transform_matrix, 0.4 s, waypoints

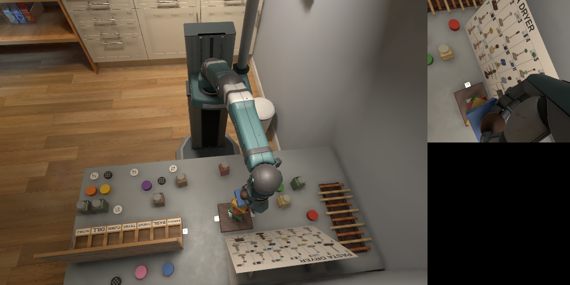R 663 52 350, -54 -27 -80, 71 35 -60, 29, tips 16 26 124, 21 69 125, 4 71 125. Base. Camera 896 -116 1115, -50 9 -86, 12 99 3
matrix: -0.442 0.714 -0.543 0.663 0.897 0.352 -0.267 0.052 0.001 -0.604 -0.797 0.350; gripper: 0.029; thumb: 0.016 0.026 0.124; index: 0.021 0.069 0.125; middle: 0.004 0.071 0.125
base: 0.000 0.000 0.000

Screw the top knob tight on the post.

matrix: 0.407 0.728 -0.551 0.665 0.913 -0.325 0.245 0.047 -0.001 -0.603 -0.798 0.349; gripper: 0.014; thumb: 0.016 0.033 0.123; index: 0.021 0.065 0.125; middle: 0.004 0.068 0.124
base: 0.000 0.000 -0.001
